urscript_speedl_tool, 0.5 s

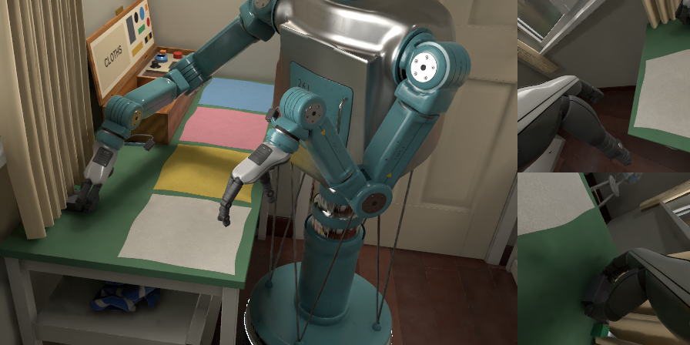R -346 751 1072, -38 92 5, -12 1 -99, 50, tips 16 13 125, 21 78 125, 5 78 125. L 24 614 884, 0 100 0, 78 0 63, 96, tips 15 12 123, 21 -106 124, 4 -106 125. Base. Camera 1493, 4 52 86, 100 -7 0

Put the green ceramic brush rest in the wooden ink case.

speedl(in_tool([0.012, 0.000, -0.001, 0.00, 0.00, 0.00]), a=5) # right
rq_move(162) # right
set_thumb([0.000, 0.000, 0.000]) # right
set_index([0.000, 0.000, 0.000]) # right
set_middle([0.000, 0.000, 0.000]) # right
speedl(in_tool([0.000, 0.000, 0.000, 0.00, 0.00, 0.00]), a=5) # left
rq_move(0) # left
set_thumb([0.000, 0.000, 0.000]) # left
set_index([0.000, 0.000, 0.000]) # left
set_middle([0.000, 0.000, 0.000]) # left
set_base([0.000, 0.000, 0.000])
